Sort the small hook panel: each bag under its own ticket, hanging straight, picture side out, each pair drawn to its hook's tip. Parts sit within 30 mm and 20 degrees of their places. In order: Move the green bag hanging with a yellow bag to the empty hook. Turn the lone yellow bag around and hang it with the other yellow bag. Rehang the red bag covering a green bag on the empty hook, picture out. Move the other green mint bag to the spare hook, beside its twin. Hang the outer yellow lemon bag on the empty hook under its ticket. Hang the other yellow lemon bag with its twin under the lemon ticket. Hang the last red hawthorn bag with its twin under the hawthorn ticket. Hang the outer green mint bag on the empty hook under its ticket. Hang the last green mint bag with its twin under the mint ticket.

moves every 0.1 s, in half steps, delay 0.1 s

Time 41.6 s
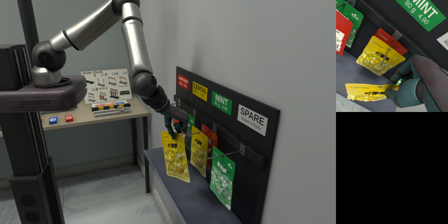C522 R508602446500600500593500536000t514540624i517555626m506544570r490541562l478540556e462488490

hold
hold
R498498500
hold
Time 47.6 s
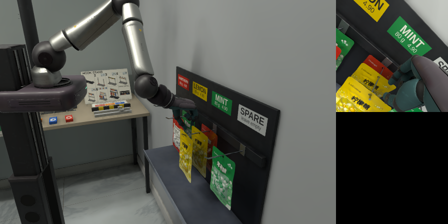C522 R520595456527596509584472546008t515531624i516563626m506544575r490541566l479539559e462488490

R482496528490452486500
R482496528490452486500
R482496528488452488500
R482496528488452488500
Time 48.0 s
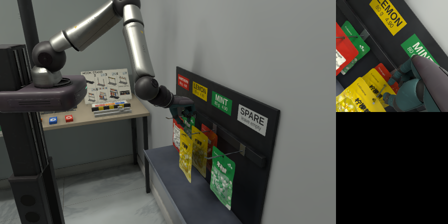C522 R517594461533594511564469570008t515531624i516563626m506544575r490541566l479539559e463490489

R480498528486452490500e506514510
R480498526486452490500e506514514
R478498526486452490500
R478498526484452490500
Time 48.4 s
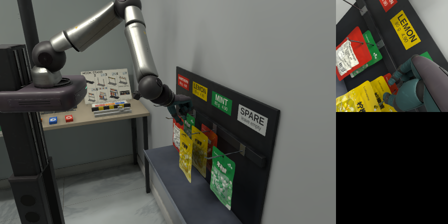C522 R515594466535593513541473587008t515531624i516563626m506544575r490541566l479539559e464491491

R478498526484452492500
R478498524482452492500
R478498524482452494500
R478500524482452494500
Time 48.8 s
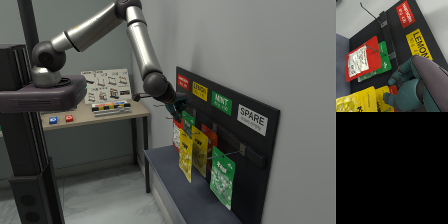C522 R512594470536593513515481597008t515531624i516563626m506544575r490541566l479539559e464492494

R478500526482452494500
R478500526482452492500
R478498524482452492500
R480498526484452494500
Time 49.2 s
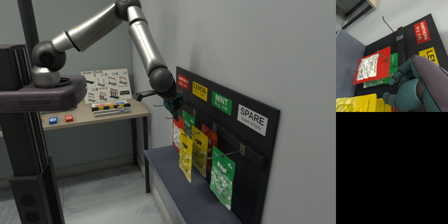C522 R509594474536593513492489599008t515531624i516563626m506544575r490541566l479539559e463492497

R482498526482452494500
R484498528482452494500e489508540
R486500528482452492500
R488500528482452492500
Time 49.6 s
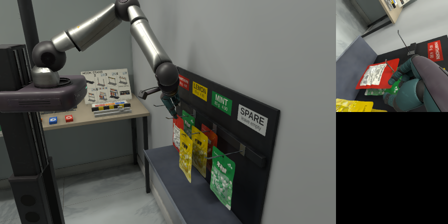C522 R506594479535593513462501593008t515531624i516563626m506544575r490541566l479539559e460492505

R490498530482452492500
R492498528482452494500
R494498530482452494500
R494500530482452494500
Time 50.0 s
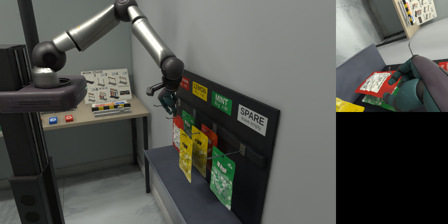C522 R505594483535593513442511581008t515531624i516563626m506544575r490541566l479539559e458492510

R494498532482452492500
R494498532482454492500
R496498530482454492500
R496498530482452494500
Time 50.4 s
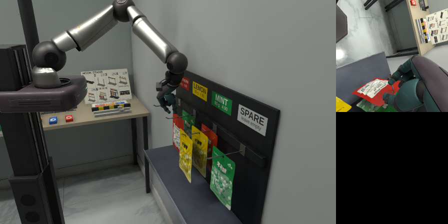C522 R504594489536593513422522559008t515531624i516563626m506544575r490541566l479539559e454493518

R498500532482452496500
R500500532482452496500
R503500534482452496500e479518544
R505500534482452498500
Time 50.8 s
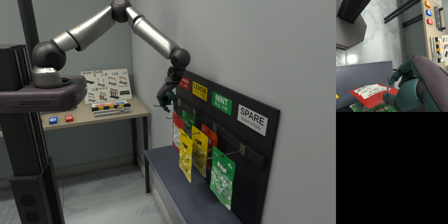C522 R505594495534593513410528533008t515531624i516563626m506544575r490541566l479539559e450494524

R507500534482452500500
R511500536482452502500
R513500536482452502500
R515502536482452502500
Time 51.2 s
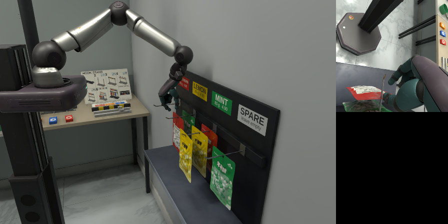C522 R506594501530595513405530505008t515531624i516563626m506544575r490541566l479539559e447497531

R515502536482454502500
R515502536482456504500
R512502532484460504500
R510500526488466504500
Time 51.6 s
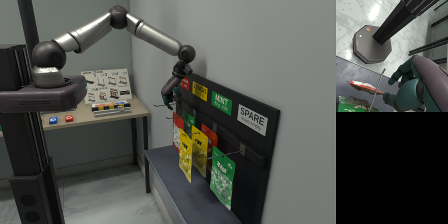C522 R508595506526596510406527481008t515531624i516563626m506544575r490541566l479539559e445501534

R506500518490474502500
R504500512494482500500
R502500506496490500500
hold
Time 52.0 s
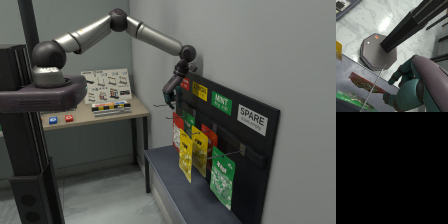C522 R510595509523597509409525467008t515531624i516563626m506544575r490541566l479539559e444503537

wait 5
R498498496
hold
hold
R496508496502500498500
R496518496502500496500
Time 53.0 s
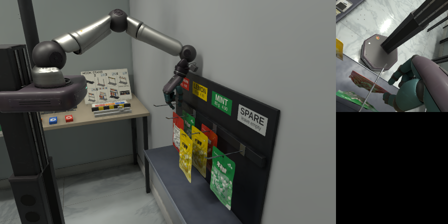C522 R510595509523597508409524466008t515531624i516563626m506544575r490541566l479539559e444504538

R496538496502498494500
R496552498502498494500
R496560498502498498500
R498558498500500502500
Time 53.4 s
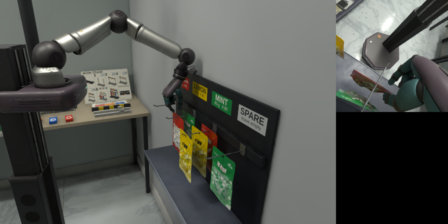C522 R510601509525596510410527465008t515531624i516563626m506544575r490541566l479539559e444507539

R498548496498500504500
R498536498498500506500
R498522498
hold
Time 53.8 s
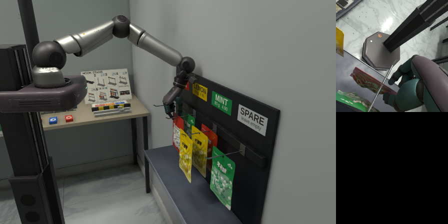C522 R510609509523597509410525465008t515531624i516563626m506544575r490541566l479539559e447512538

hold
Rt500506500i500494500
hold
Rt500505500i500494500
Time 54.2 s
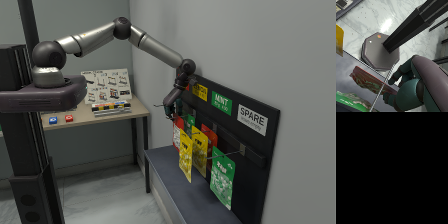C522 R510610509522597509410524465004t515533625i515560626m506544575r490541566l479539559e447512538

Rt500505500i501494500
Rt500505500i501494500
Rt500505500i501494499
Rt500502499i500496499
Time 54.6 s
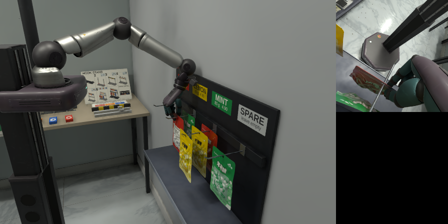C522 R510610509522597509410524465000t515539625i516554626m506544575r490541566l479539559e447512538

Rt501503498i501495498m500500498r500500499l500500499
Rt501504498m500500497r500500498l500500498
Ri500497499m500500497r500500497
Rt500503499m500500497l500500498
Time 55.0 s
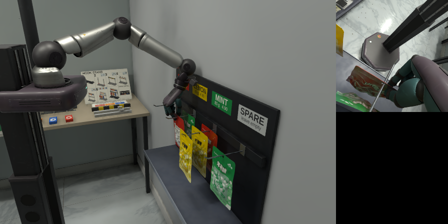C522 R510610509522597509410524465000t515538624i517552626m506544573r490541565l479539558e447512538

hold
hold
R490498496498500504500
R482496492496500508500
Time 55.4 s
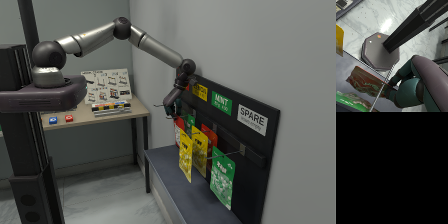C522 R510610509522597509410524465000t515538624i516553626m506544570r490540562l478539557e447512538

R468494488494500514500
R458492485492500520500t500504499
R450492481490500524500
R448492481490502526500i501495498
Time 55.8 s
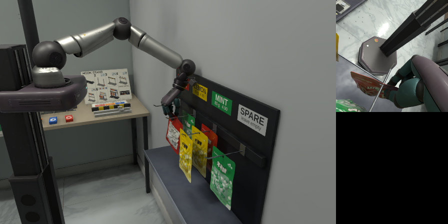C522 R506609508516598506408517464000t515538624i516554626m506544570r490540562l478539557e447512539

R448488481492502522500
R450482481494502516500
R450476481496500510500
R452474481496502506500
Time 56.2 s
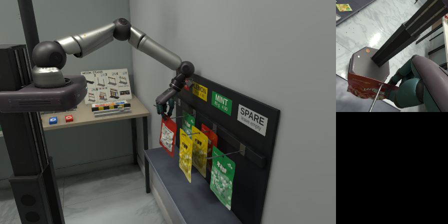C522 R497608505503600501407503464000t515538624i517553625m506544570r490540562l478539557e446512540

R456476481498510504500
R460480479498520504500
R458482477500530502500
R456484475500538502500
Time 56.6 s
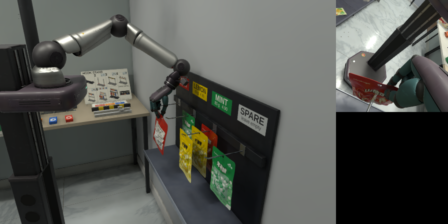C522 R490604502500600500405500470000t515537625i517552625m506544570r490540562l478539557e444508540

R454484477500546500500
R456484483500550500500e502484492
R460488491500552500500
R466490499502550500500
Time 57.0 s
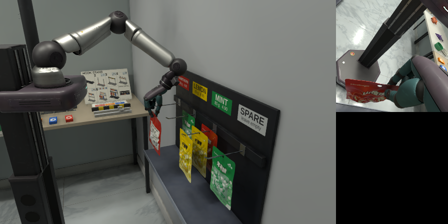C522 R484602499500600500400500491000t514538625i517552625m506544570r490540562l478539557e444505539

R472494508502550500500
R476496514502550500500
R478498518500552500500
R480498520500552500500
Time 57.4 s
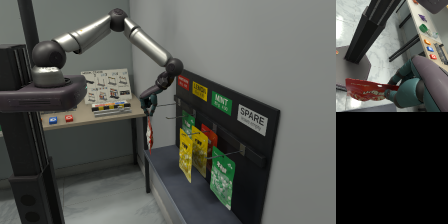C522 R479601500500600500403500522000t514537625i517552625m506544570r490540562l478539557e444503537

R480498520500552500500
R480498518502552500500
R480500518502552500500
R478498518502552500500
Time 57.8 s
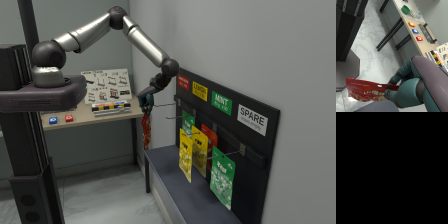C522 R476601504500600500413500549000t514537625i517552625m506544570r490540562l478539557e443500536

R480498520500550500500
R480498520500550500500e486486504
R480498520500550500500e484488506
R480498520502552500500
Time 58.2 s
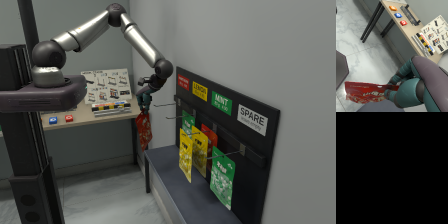C522 R473601507500600500430500572000t514537625i517552625m506544570r490540562l478539557e441498536

R482498520502552500500
R482498520500552500500
R484498520500550500500
R486498522500550500500
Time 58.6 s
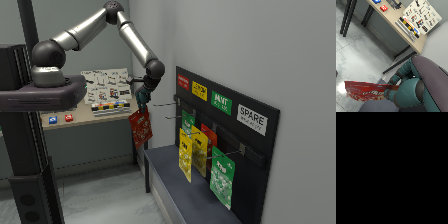C522 R470601511500600500454500589000t514537625i517552625m506544570r490540562l478539557e438494537

R488498522500550500500
R490498524500552500500
R492498524500552498500e468482510
R494498524500552498500e466484513
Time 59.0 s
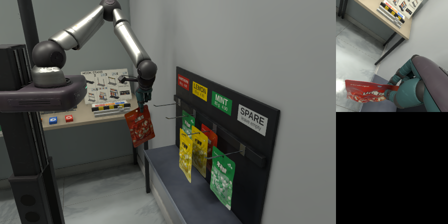C522 R469601515500600500480500598000t514537625i517552625m506544570r490540562l478539557e434491538

R494498526500550498500e462484513
R496498526502550500500e462482511
R496498526502552500500e460480511
R496498526502552500500
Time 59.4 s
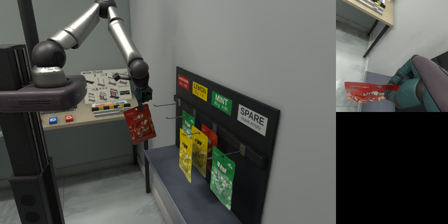C522 R468601520500600500508500600000t514537625i517552625m506544570r490540562l478539557e429488539

R496498526500552500500
R496498526500550500500
R494498526500550500500
R496498526500552500500e442482513
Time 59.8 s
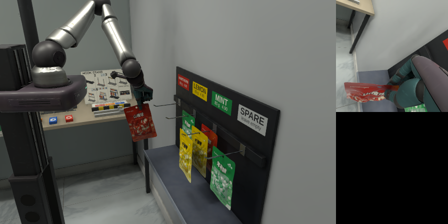C522 R468601524500600500533500594000t514537625i517552625m506544570r490540562l478539557e423486541

R498498526500552498500e438484513
R502498524500552498500e438486513
R506498524500550498500e444486509
R512498524500550500500e448488507
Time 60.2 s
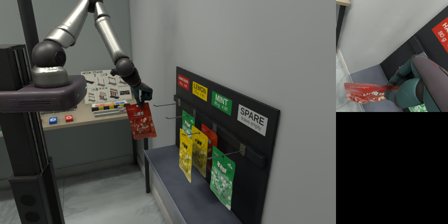C522 R468601529500600500561500579000t514537625i517552625m506544570r490540562l478539557e412482543

R518498522500548500500e456490507
R524498522500546500500e462492505
R528498520500544500500e470494502
R532498517500542498500
